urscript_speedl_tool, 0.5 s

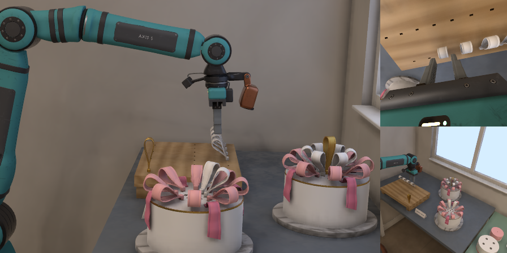R 88 364 1769, 6 100 0, 1 0 100, 33. Base. Camera 521, 1 20 98, 100 -3 0

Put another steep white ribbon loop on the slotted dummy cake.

speedl(in_tool([0.004, 0.000, 0.080, 0.00, 0.00, 0.00]), a=5)
rq_move(178)
set_base([0.000, 0.000, 0.000])
